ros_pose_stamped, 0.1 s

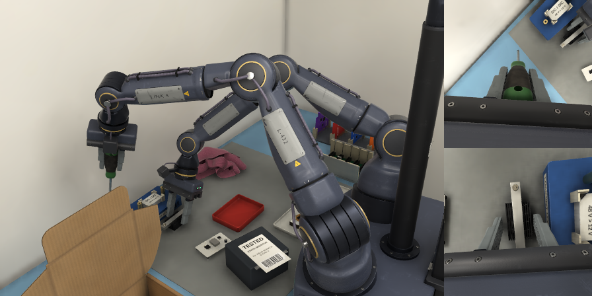R 573 88 24, 3 38 -93, 100 -9 0, 47. L 629 245 275, 29 -3 -96, -78 -58 -22, 32. Base. Camera -202 952 939, 49 -70 -52, -83 -55 -5
right_pose: {position: {x: 0.5726, y: 0.0876, z: 0.0242}, orientation: {x: -0.723, y: -0.664, z: -0.142, w: 0.131}}
right_gripper: {position: 0.0470}
left_pose: {position: {x: 0.6286, y: 0.2448, z: 0.2749}, orientation: {x: -0.879, y: 0.453, z: -0.138, w: 0.052}}
left_gripper: {position: 0.0318}
base: {forward: 0.0000, left: 0.0000, turn_left: 0.000}

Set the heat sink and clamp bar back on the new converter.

right_pose: {position: {x: 0.5732, y: 0.0894, z: 0.0203}, orientation: {x: -0.723, y: -0.664, z: -0.142, w: 0.131}}
left_pose: {position: {x: 0.6285, y: 0.2448, z: 0.2752}, orientation: {x: -0.879, y: 0.453, z: -0.138, w: 0.051}}
left_gripper: {position: 0.0001}
base: {forward: -0.0002, left: -0.0002, turn_left: 0.000}
